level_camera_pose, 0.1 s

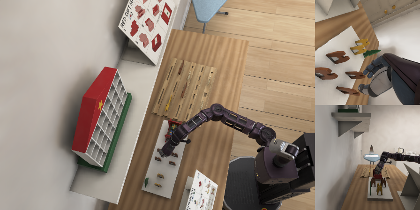R -83 1651 454, -37 91 18, -44 0 -90, 23, tips 12 21 104, 18 57 106, 3 57 105, -10 58 103, -23 59 92. Base. Camera 1794, -7 90 42, 100 8 0
R479913363463591518456500410023t500500500i500500500m500500500r500500500l500500500 B500500500

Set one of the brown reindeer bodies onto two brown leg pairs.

R484912379472593522440500420023r500501500l500501500
